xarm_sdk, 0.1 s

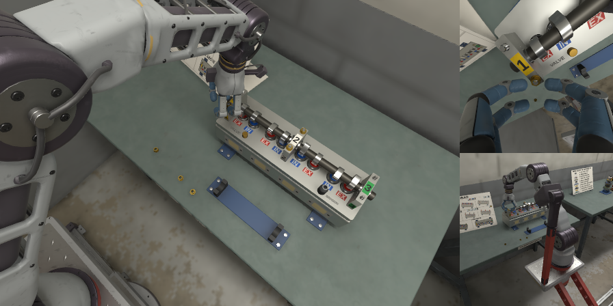R 853 40 1062, -15 12 -98, -59 -81 -1, 24, tips 18 -20 131, 18 20 131, -18 20 130, -18 -19 131. Base. Camera 558 -249 1639, 32 28 -91, 65 -76 -1
arm.set_servo_cartesian([852.6, 40.2, 1061.9, -179.7, 11.1, -35.8])
arm.set_gripper_position(159)
arm.move_thumb(18.3, -19.9, 130.8)
arm.move_index(18.4, 19.7, 130.8)
arm.move_middle(-18.4, 19.5, 130.5)
arm.move_ring(-18.4, -19.2, 130.8)
base.move(0.0, 0.0, 0.0)

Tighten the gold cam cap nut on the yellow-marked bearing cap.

arm.set_servo_cartesian([848.8, 31.4, 1064.0, -180.1, 11.3, -6.1])
arm.set_gripper_position(160)
arm.move_thumb(18.3, -20.4, 130.8)
arm.move_index(18.4, 19.6, 130.9)
arm.move_middle(-18.4, 19.6, 130.4)
arm.move_ring(-18.4, -18.8, 130.8)
